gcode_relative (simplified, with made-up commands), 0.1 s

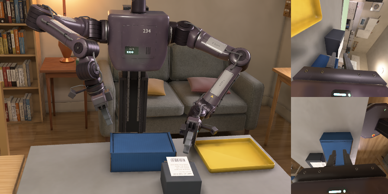R 525 -147 951, 1 35 -94, -100 -5 -3, 22. L 601 144 870, 89 -40 -21, 23 -1 97, 24. Base. Camera 1603 -160 1493, -92 13 -38, 12 99 4

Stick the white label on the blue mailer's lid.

T2 G91 G1 X8.0 Y-3.5 Z-3.1 A0.0 B0.0 C-0.2 S24.0
